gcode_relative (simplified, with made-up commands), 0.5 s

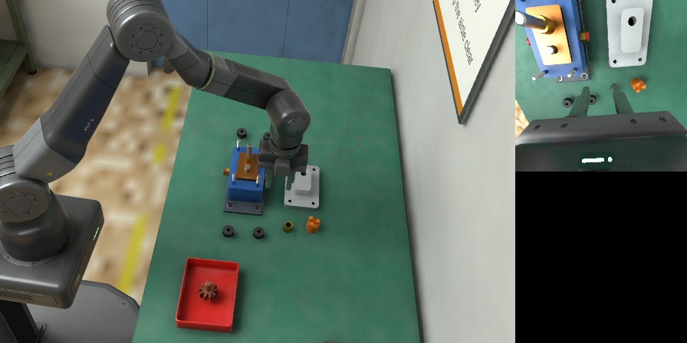R 583 210 116, -1 1 -100, 100 6 -1, 38. Base. Camera 591 -696 1175, -4 66 -75, 99 14 6

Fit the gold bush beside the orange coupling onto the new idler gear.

G91 G1 X33.6 Y-40.6 Z-56.8
